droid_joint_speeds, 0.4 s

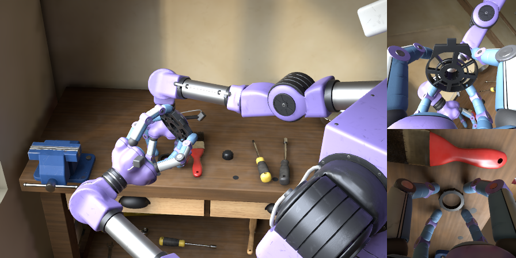R joints 63 -10 19 25 -98 -57, 764 -124 19, 0 0 -100, -12 99 0, 74, tips 0 -47 179, 47 0 179, 0 46 179, -46 0 179. L joints 20 3 81 150 -112 50, 571 30 307, -9 -94 34, -99 10 2, 104, tips 0 64 178, 63 1 178, 0 -60 178, -61 1 178. Camera -190 772 1066, 56 -59 -58, -73 -69 0

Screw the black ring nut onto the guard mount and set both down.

[0.06, 0.00, -0.12, -0.03, 0.08, -0.03, 0.62, 0.000, 0.000, 0.000, 0.000, 0.000, 0.000, 0.000, 0.000, 0.000, 0.000, 0.000, 0.000, 0.00, 0.00, 0.00, 0.00, 0.00, 0.00, 0.55, 0.000, 0.000, 0.000, 0.000, 0.000, 0.000, 0.000, 0.000, 0.000, 0.000, 0.000, 0.000]
